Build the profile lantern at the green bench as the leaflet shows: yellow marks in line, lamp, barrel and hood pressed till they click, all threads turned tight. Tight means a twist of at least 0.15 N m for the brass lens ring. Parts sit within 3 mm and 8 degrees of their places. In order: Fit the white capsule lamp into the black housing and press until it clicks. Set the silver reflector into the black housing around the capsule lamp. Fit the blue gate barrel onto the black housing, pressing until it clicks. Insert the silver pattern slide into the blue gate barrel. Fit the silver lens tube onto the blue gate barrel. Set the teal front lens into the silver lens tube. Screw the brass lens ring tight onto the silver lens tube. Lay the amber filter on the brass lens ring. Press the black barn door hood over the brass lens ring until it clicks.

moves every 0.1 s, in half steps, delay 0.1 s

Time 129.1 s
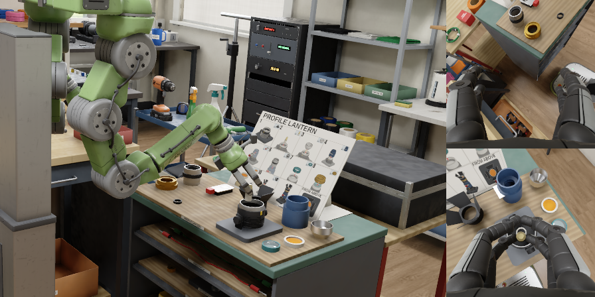C517 R535654663559579516525501403000t518494646i518507646m482515646r482487646e445634607 L406642755563577507484522404126t518574647i518426647m482426647r482574647e384619680

R481494493
hold
hold
R500500500
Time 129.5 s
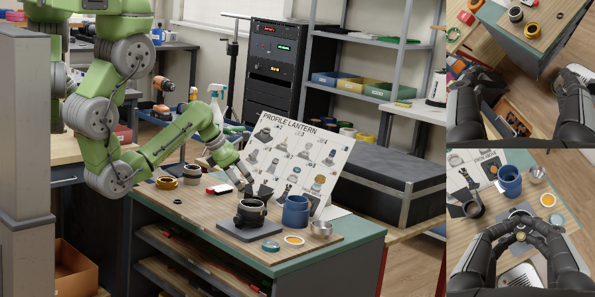C517 R531652662559579516525501403000t518494646i518507646m482515646r482487646e442634604 L406642755563577507484522404126t518574647i518426647m482426647r482574647e384619680

hold
hold
R513504500
R526512504
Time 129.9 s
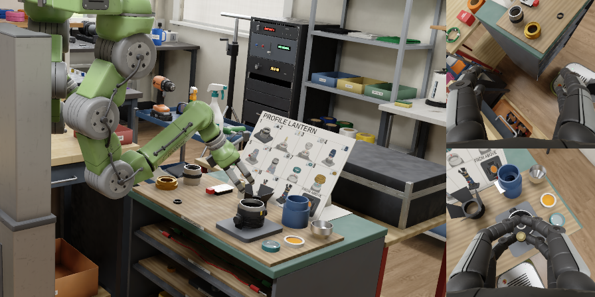C517 R531652662559579516525501403000t518494646i518507646m482515646r482487646e443634605 L406642755563577507484522404126t518574647i518426647m482426647r482574647e384619680

R538518509
R538522509
R529526506
R511528501
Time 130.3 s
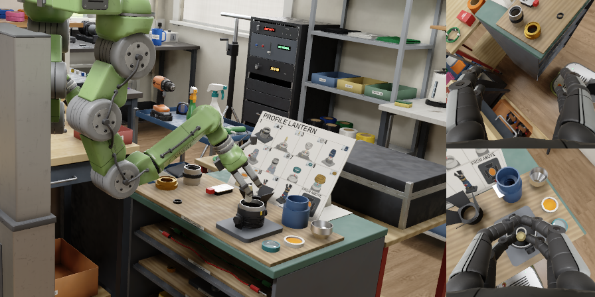C517 R538656664559579516525501403000t518494646i518507646m482515646r482487646e446635608 L406642755563577507484522404126t518574647i518426647m482426647r482574647e384619680

R500522500
R498516499
R498514499
R499512498
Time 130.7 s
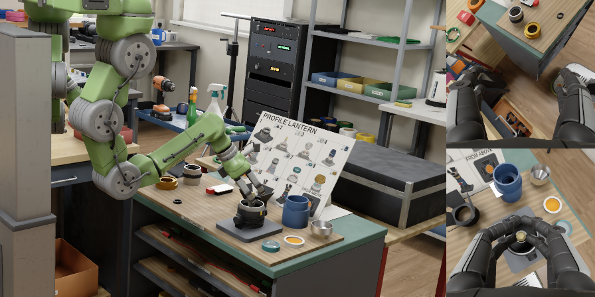C517 R539661664559579516525501403000t518494646i518507646m482515646r482487646e446635608 L406642755563577507484522404126t518574647i518426647m482426647r482574647e384619680

R499512498
hold
R497510497
hold
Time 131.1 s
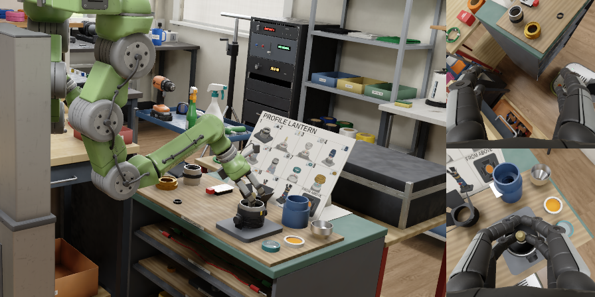C517 R539661664559579516525501403000t518494646i518507646m482514646r482487646e446635608 L406642755563577507484522404126t518574647i518426647m482426647r482574647e384619680

R497506497
R497496497
R498484499
R498468499
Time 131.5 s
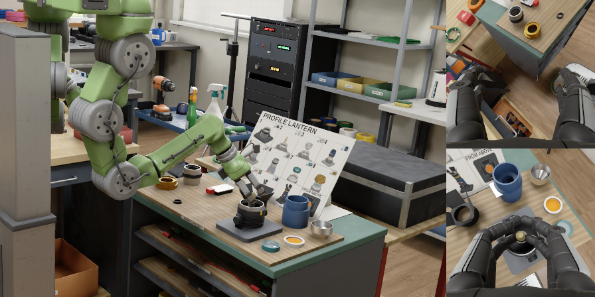C517 R539661664559579516525501403000t518494646i518507646m482515646r482487646e446635608 L406642755563577507484522404126t518574647i518426647m482426647r482574647e384619680

R496460499
R477466492
R461476489
R456484486
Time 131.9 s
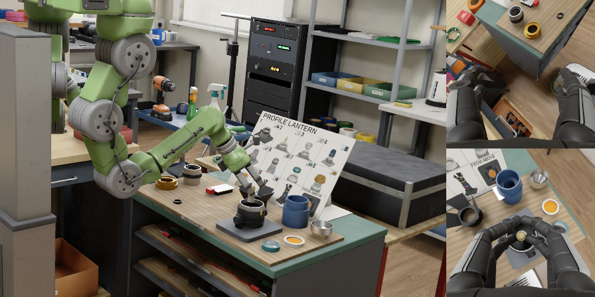C517 R538654664559579516525501403000t518494646i518507646m482515646r482487646e446634608 L406642755563577507484522404126t518574647i518426647m482426647r482574647e384619680

R465488490
R479494494
hold
hold
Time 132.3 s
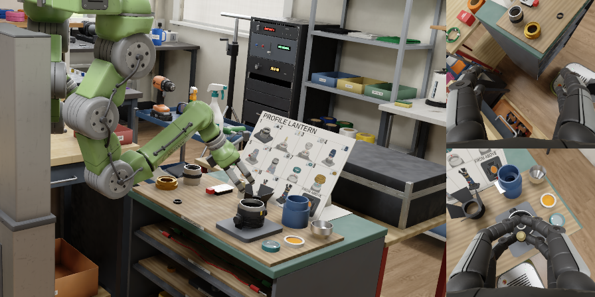C517 R530652662559579516525501403000t518494646i518507646m482515646r482487646e442634604 L406642755563577507484522404126t518574647i518426647m482426647r482574647e384619680

hold
hold
hold
R499500498
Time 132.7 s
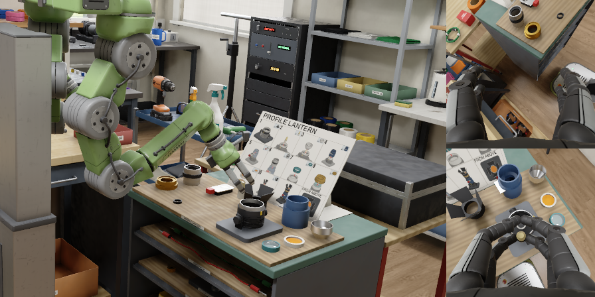C517 R531652662559579516525501403000t518494646i518507646m482515646r482487646e442634604 L406642755563577507484522404126t518574647i518426647m482426647r482574647e384619680

R511504501
R526510504
R538516509
R538522509
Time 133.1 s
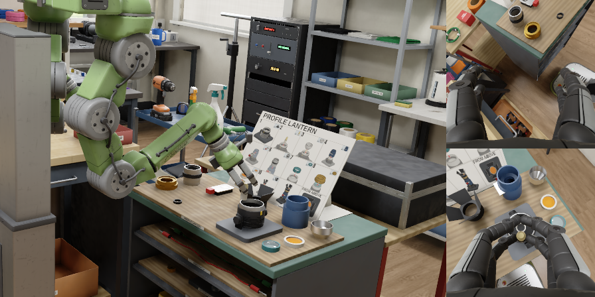C517 R534654662559579516525501403000t518494646i518507646m482515646r482487646e443634605 L406642755563577507484522404126t518574647i518426647m482426647r482574647e384619680

R527526506
R511528503
R502524499
R498516499
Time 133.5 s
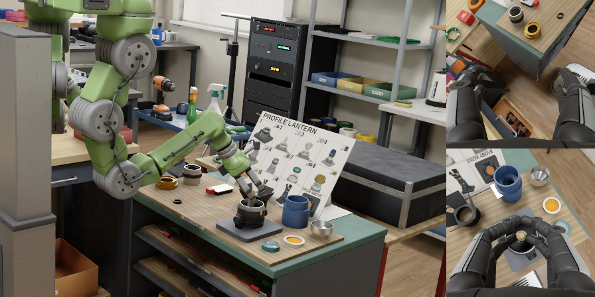C517 R539660664559579516525501403000t518494646i518507646m482515646r482487646e446635608 L406642755563577507484522404126t518574647i518426647m482426647r482574647e384619680

R497512497
R498512499
R499512498
hold
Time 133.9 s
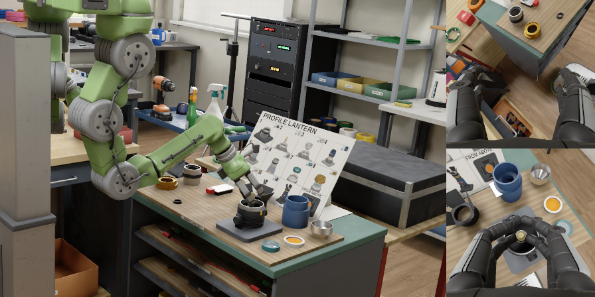C517 R539661664559579516525501403000t518494646i518507646m482515646r482487646e446635607 L406642755563577507484522404126t518574647i518426647m482426647r482574647e384619680

hold
R498496499
R498484499
R499470498
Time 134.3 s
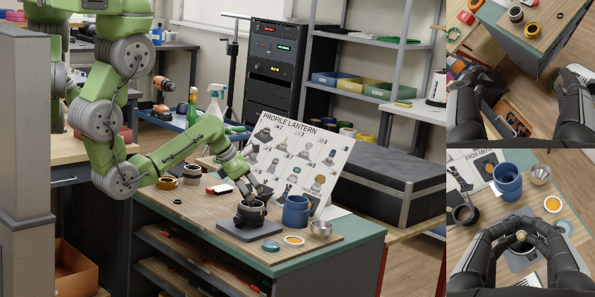C517 R539660664559579516525501403000t518494646i518507646m482515646r482487646e446635608 L406642755563577507484522404126t518574647i518426647m482426647r482574647e384619680

R495460497
R477466492
R459476490
R457484488
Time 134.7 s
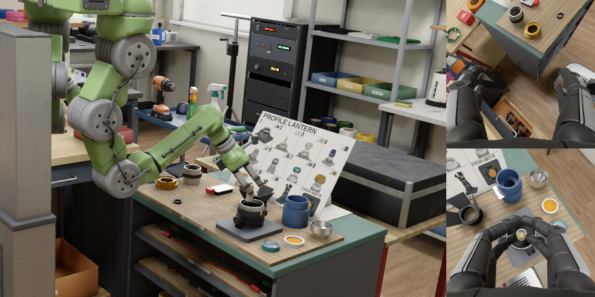C517 R535654663559579516525501403000t518494646i518507646m482515646r482487646e444634606 L406642755563577507484522404126t518574647i518426647m482426647r482574647e384619680

R465488490
R481494493
hold
hold
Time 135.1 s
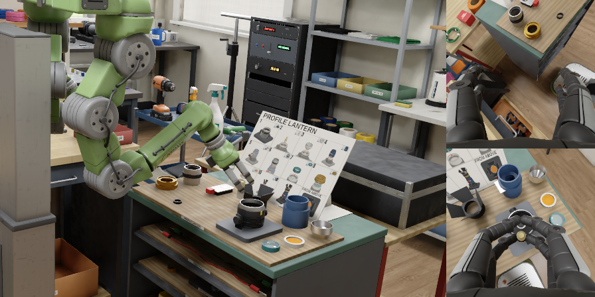C517 R530652662559579516525501403000t518494646i518507646m482515646r482487646e442633604 L406642755563577507484522404126t518574647i518426647m482426647r482574647e384619680

hold
hold
R500500500
R511504501
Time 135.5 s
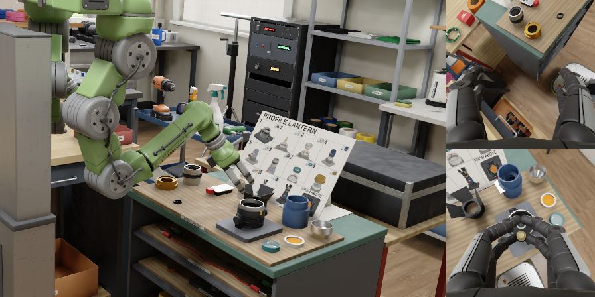C517 R531652662559579516525501403000t518494646i518507646m482515646r482487646e442633604 L406642755563577507484522404126t518574647i518426647m482426647r482574647e384619680

R525510505
R536518508
R541522510
R529526506
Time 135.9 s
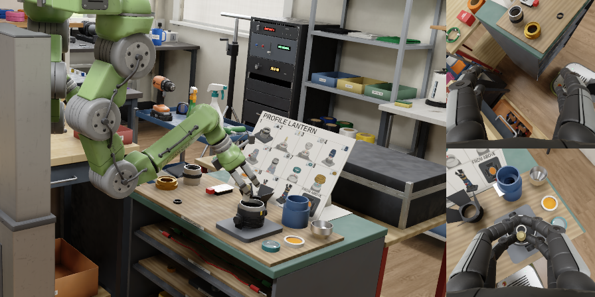C517 R536655663559579516525501403000t518494646i518507646m482515646r482487646e444634606 L406642755563577507484522404126t518574647i518426647m482426647r482574647e384619680

R513528502
R499524498
R498514499
R498512499
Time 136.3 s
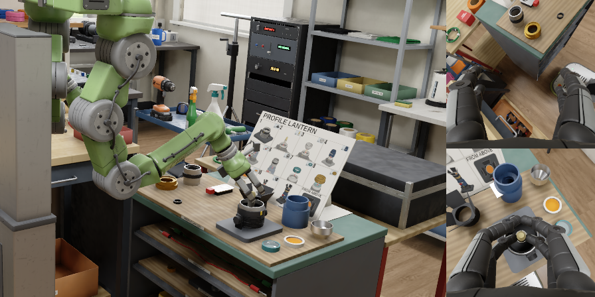C517 R539660664559579516525501403000t518494646i518507646m482515646r482487646e446635608 L406642755563577507484522404126t518574647i518426647m482426647r482574647e384619680

R498514499
hold
R498510499
hold
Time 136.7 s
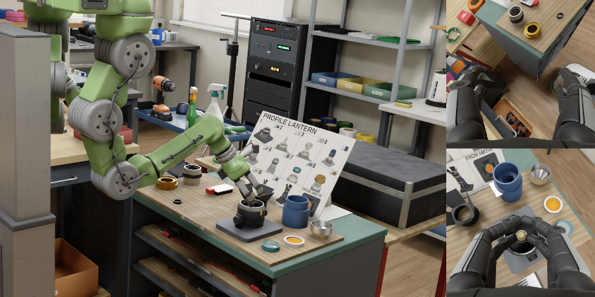C517 R539661664559579516525501403000t518494646i518507646m482515646r482487646e445635607 L406642755563577507484522404126t518574647i518426647m482426647r482574647e384619680

hold
hold
R499496498
R498484499
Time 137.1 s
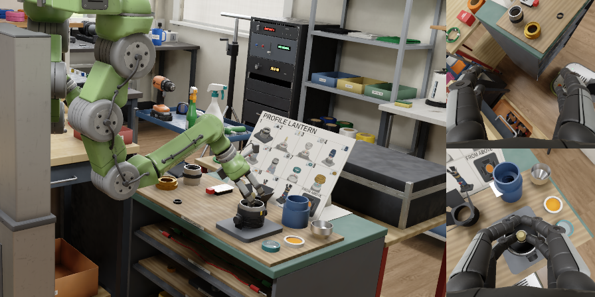C517 R539661664559579516525501403000t518494646i518507646m482515646r482487646e446635608 L406642755563577507484522404126t518574647i518426647m482426647r482574647e384619680

R498470499
R495462497
R477466494
R461474489
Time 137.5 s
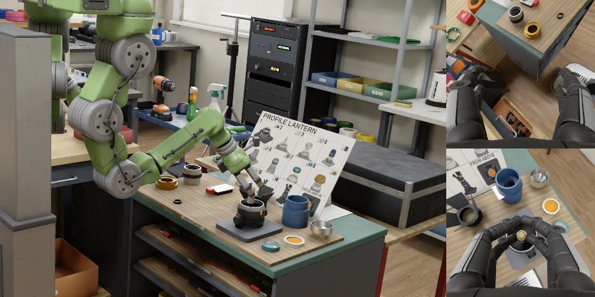C517 R537655664559579516525501403000t518494646i518507646m482515646r482487646e446634608 L406642755563577507484522404126t518574647i518426647m482426647r482574647e384619680

R457482488
R465488490
R479496494
hold
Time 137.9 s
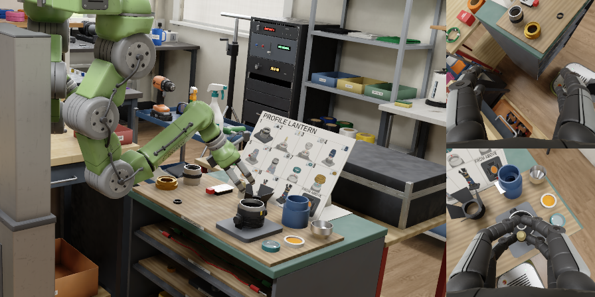C517 R530652662559579516525501403000t518494646i518507646m482515646r482487646e442633604 L406642755563577507484522404126t518574647i518426647m482426647r482574647e384619680

hold
hold
hold
R499498498
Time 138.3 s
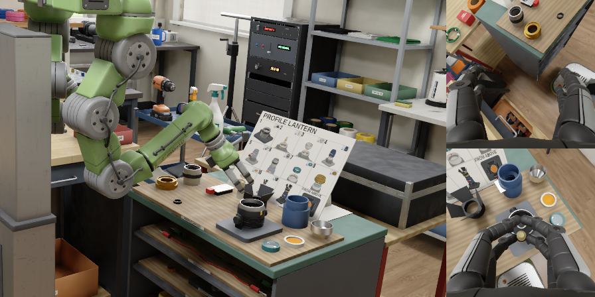C517 R530652662559579516525501403000t518494646i518507646m482515646r482487646e442633604 L406642755563577507484522404126t518574647i518426647m482426647r482574647e384619680

hold
R504500499500506500500
R509502501499514498500
R516504504499524496500
R520506504499532496500
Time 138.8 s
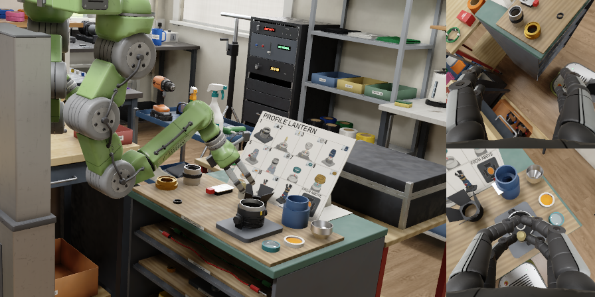C517 R532653662561579510516500401000t518494646i518507646m482515646r482487646e444634606 L406642755563577507484522404126t518574647i518426647m482426647r482574647e384619680

R523508506498538494500
R525508507500538492500
R523510506499534490500
R518512503499528490500
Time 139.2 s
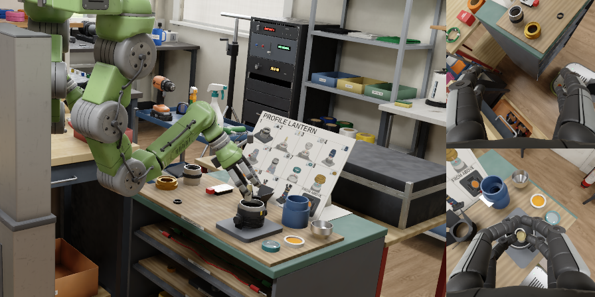C517 R537655663565575493491499400000t518494646i518507646m482515646r482487646e450634612 L406642755563577507484522404126t518574647i518426647m482426647r482574647e384619680

R511518501500518494500
R504522499
R499520496500502500500
hold
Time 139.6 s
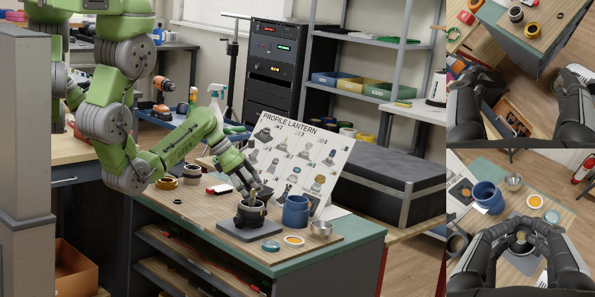C517 R539658663567574488482499402000t518494646i518507646m482515646r482487646e451635614 L406642755563577507484522404126t518574647i518426647m482426647r482574647e384619680

hold
hold
R500504500
R501508502
R500510500
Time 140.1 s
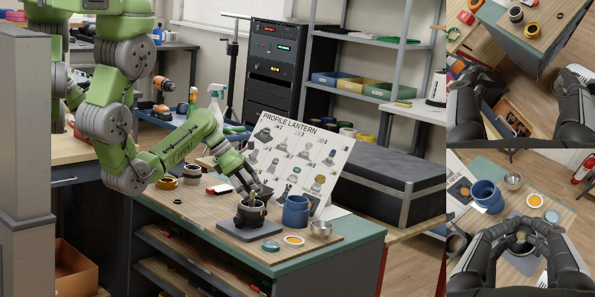C517 R539659663567574488482499402000t518494646i518507646m482515646r482487646e451635613 L406642755563577507484522404126t518574647i518426647m482426647r482574647e384619680

R499510498
R499510498
R499510498
hold
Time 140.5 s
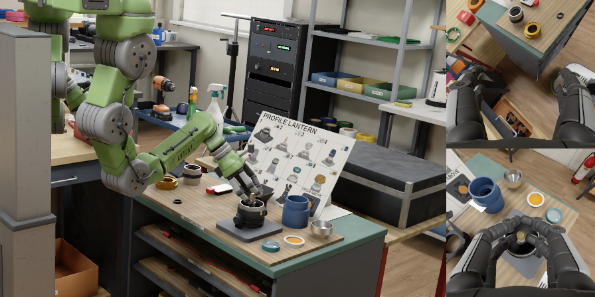C517 R539662663567574488482499402000t518494646i518507646m482515646r482487646e451635613 L406642755563577507484522404126t518574647i518426647m482426647r482574647e384619680

hold
R499514498
R499524498
R498532499
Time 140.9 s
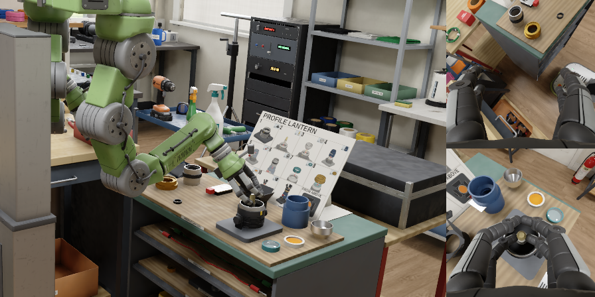C517 R539662664567573488482500402000t518494646i518507646m482516646r482488646e451636613 L406642755563577507484522404126t518574647i518426647m482426647r482574647e384619680

R499538498
R501530498
R501528498
R501516496
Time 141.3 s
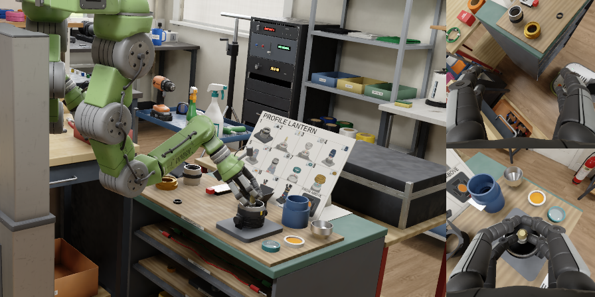C517 R539664664567573488483500402000t518494646i518507646m482517646r482488646e451636613 L405642754564577507484522404126t518574647i518426647m482426647r482574647e384619680

R501504496
R501492498
R499482498
R499482498
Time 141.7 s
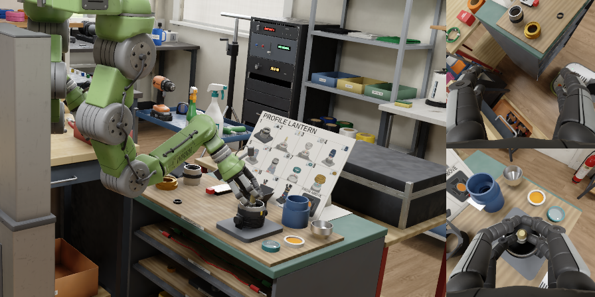C517 R539663664566574488483499402000t518494646i518507646m482517646r482487646e451636613 L406642755563577507484522404126t518574647i518426647m482426647r482574647e384619680

hold
hold
hold
R499498498
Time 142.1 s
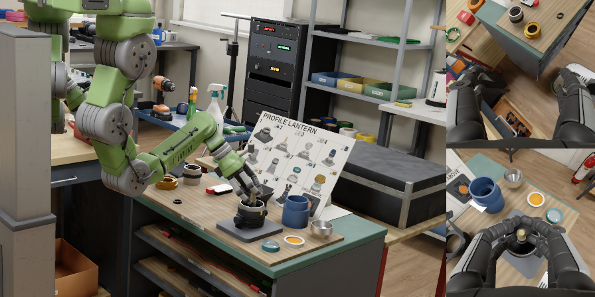C517 R539661664566574488482499402000t518494646i518507646m482517647r482486647e451635613 L406642755563577507484522404126t518574647i518426647m482426647r482574647e384619680

hold
Rt500500499i500499499m500495498r500504498
Rt500493500i500505500m500499499r500499499
Rt500487501i500512501m500503500r500494500
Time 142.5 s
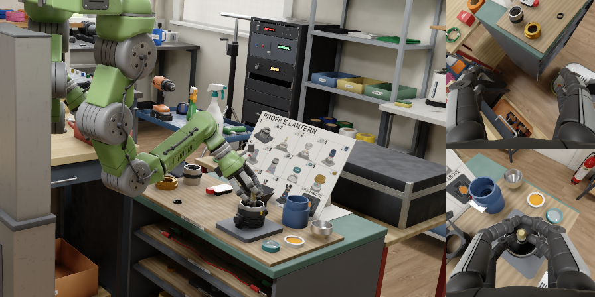C517 R539661664567574488482499402000t518493646i518508645m482517646r482486646e451635613 L406642755563577507484522404126t518574647i518426647m482426647r482574647e384619680

Rt500486501i500514501m500505500r500493500
Rr500493500
Rr500496500
Ri500502500
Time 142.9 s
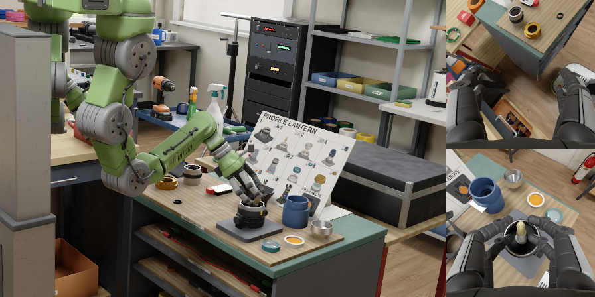C517 R539661664567574488482499402026t518479647i518521646m482521646r482479646e451635613 L406642755563577507484522404126t518574647i518426647m482426647r482574647e384619680

hold
hold
hold
hold
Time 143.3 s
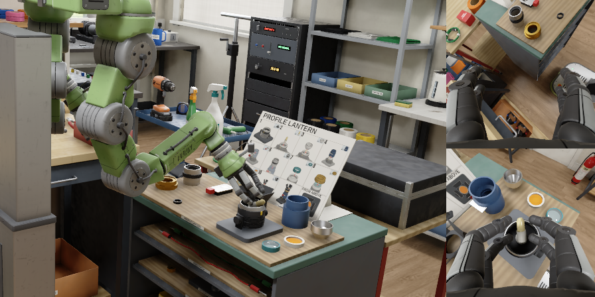C517 R539661664567574488482499402027t518479647i518522647m482522646r482478646e451635613 L406642755563577507484522404126t518574647i518426647m482426647r482574647e384619680

hold
R499488498501500502500t500498500i500501500m500501500r500499500
R501478498502500508500
R508482498503500518500
R511494496502498529500i500501500
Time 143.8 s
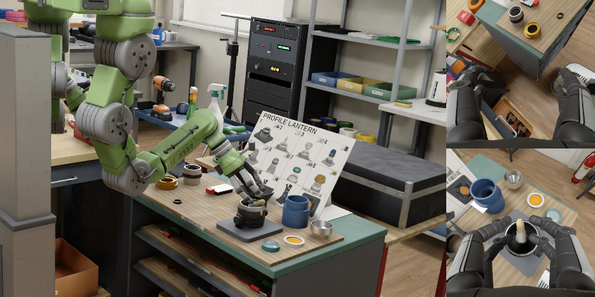C517 R539659663564576488482500402029t518477647i518522647m482523646r482478646e453634615 L406642755563577507484522404126t518574647i518426647m482426647r482574647e384619680

R514502498503496537500
R516504497505496538500
R516504497505498538500
R513502496505498538500
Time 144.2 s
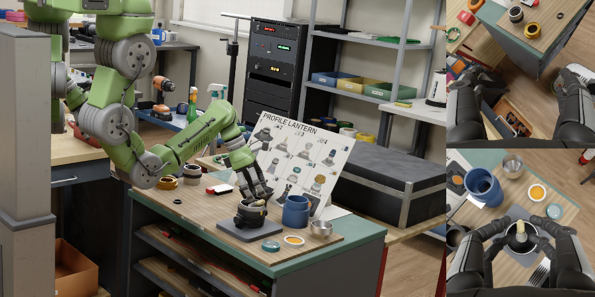C517 R542659663546588491485498401030t518477647i518523647m482523646r482477646e460631620 L406642755563577507484522404126t518574647i518426647m482426647r482574647e384619680

R513502496505498538500
R515502495505496538500
R516502497505496538500
R516504497507496538500
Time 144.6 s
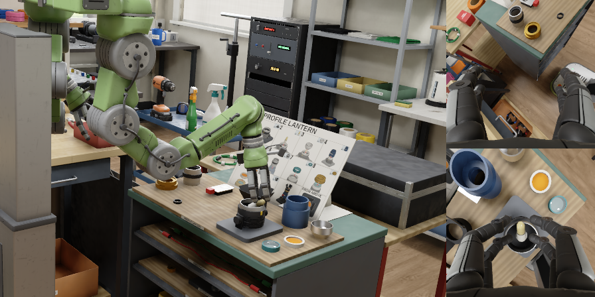C517 R544661663518598495488497401030t518477647i518523647m482523646r482477646e474624627 L406642755563577507484522404126t518574647i518426647m482426647r482574647e384619680

R514506498507498538500
R515504495507498538500
R515504495507496538500
R513504496506496534500
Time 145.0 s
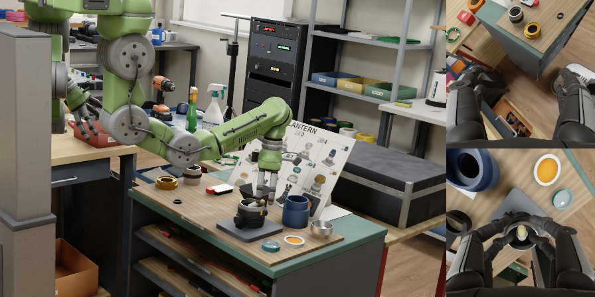C517 R547662663494600499490498401030t518477647i518523647m482523646r482477646e484618629 L406642755563577507484522404126t518574647i518426647m482426647r482574647e384619680

R508502498506498525500e548456506 Le500502500
R505500496503500518500
R501500498503500510500
hold
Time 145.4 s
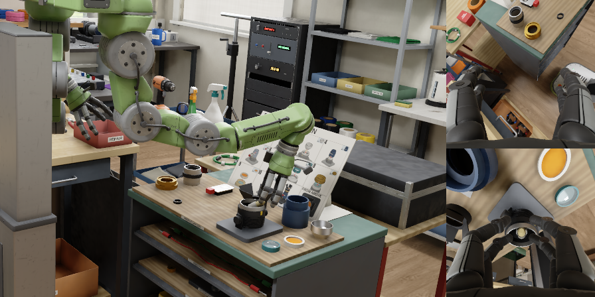C517 R549662663473596502492500400030t518477647i518523647m482523646r482477646e495608630 L407642755563577507484522404126t518574647i518426647m482426647r482574647e384619680

hold
hold
hold
hold
